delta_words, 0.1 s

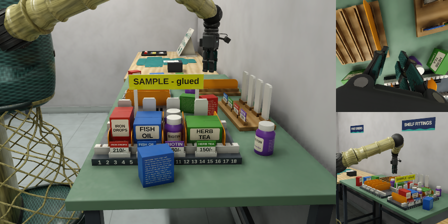R 191 238 1289, 0 100 0, -44 0 -90, 30. Base. Camera 384, 0 33 94, 100 1 0

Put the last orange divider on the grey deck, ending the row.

R right 38 away 22 ccw 18
